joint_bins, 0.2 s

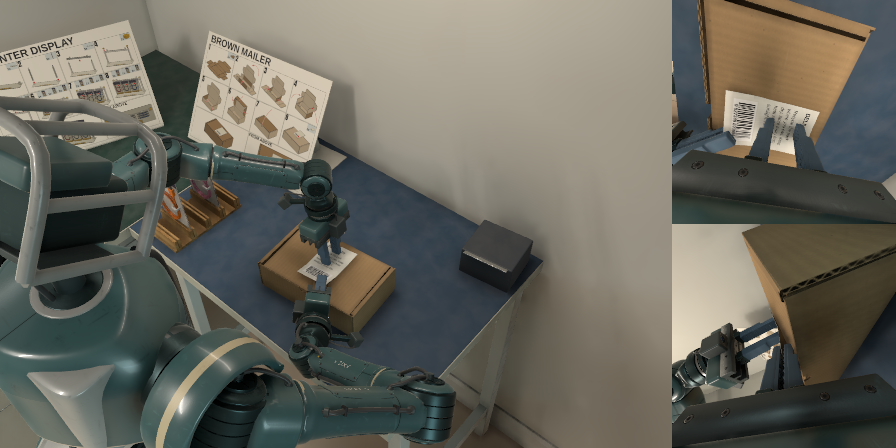R joints 56 32 -110 103 -48 -52 33, 477 -7 86, 82 54 -18, -22 1 -97, 3. L joints 81 10 -100 60 92 -70 -38, 550 26 88, 1 -11 -99, 100 4 0, 28. Torso joints 452. Base. Camera -162 -605 1158, 53 45 -72, 62 -79 -4

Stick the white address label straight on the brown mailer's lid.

128 130 128 132 129 127 127 28 128 128 128 128 128 128 128 65 128 128 128 128
